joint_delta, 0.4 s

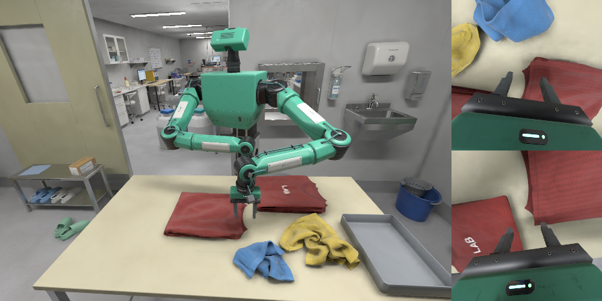R joints 64 -9 -95 91 -115 89 79, 371 204 105, 0 1 -100, 38 -92 -1, 60. L joints 58 49 -74 101 68 -86 -108, 564 271 107, 1 0 -100, 37 -93 0, 60. Torso joints 735. Base. Camera 1155 501 679, -81 -42 -42, -44 90 -4

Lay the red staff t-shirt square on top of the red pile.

R500504487494496505496506 L489490500488495521498506 B500500500
